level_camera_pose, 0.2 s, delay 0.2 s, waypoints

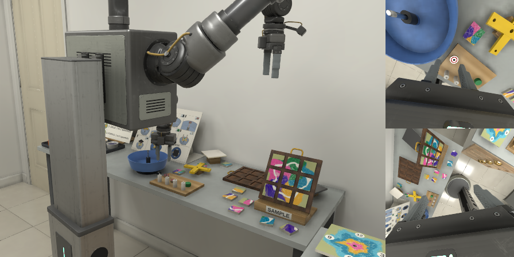R 254 77 1070, 0 100 0, 1 0 -100, 110. L -128 514 1459, 0 100 0, 97 0 -22, 44. Base. Camera 1415, 0 24 97, 100 -2 0
R564519517500600500501500400110 L468629615500600500597500478044 B500500500

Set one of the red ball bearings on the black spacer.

R563519518500600501501501400110 L472633611500600500597500477044 B500500499
